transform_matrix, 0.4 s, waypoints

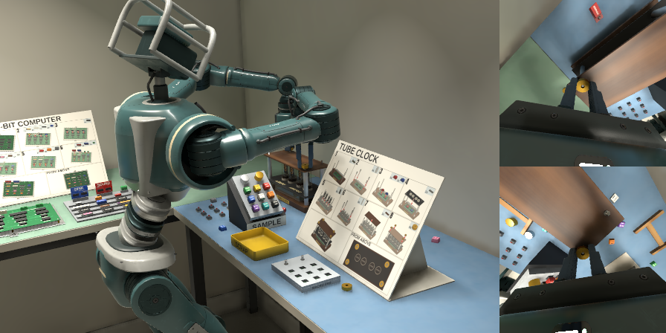R 477 16 955, 0 0 -100, 82 -58 0, 22. L 548 223 955, -1 0 -100, -78 -63 0, 22. Base. Camera -531 -1579 1512, 44 85 -28, 88 -47 -5
right matrix: 0.578 0.816 0.002 0.477 0.816 -0.578 0.000 0.016 0.001 0.002 -1.000 0.955; gripper: 0.022
left matrix: 0.631 -0.776 -0.008 0.548 -0.776 -0.631 0.002 0.223 -0.007 0.005 -1.000 0.955; gripper: 0.022
base: 0.000 0.000 0.000

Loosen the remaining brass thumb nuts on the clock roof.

right matrix: 0.603 0.797 -0.003 0.477 0.797 -0.603 -0.002 0.016 -0.004 -0.001 -1.000 0.955; gripper: 0.037
left matrix: 0.604 -0.797 -0.007 0.549 -0.797 -0.604 0.003 0.223 -0.007 0.004 -1.000 0.956; gripper: 0.037
